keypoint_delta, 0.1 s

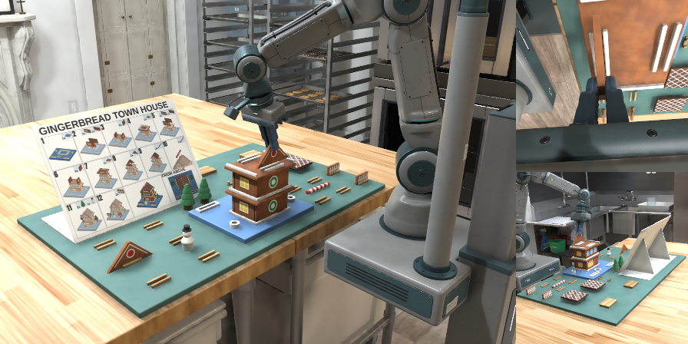R 36 417 1225, 24 94 24, -72 0 70, 8. Base. Camera 1547, 0 37 93, 100 0 0

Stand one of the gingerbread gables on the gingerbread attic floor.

R498506499505500497498500503 B500500500
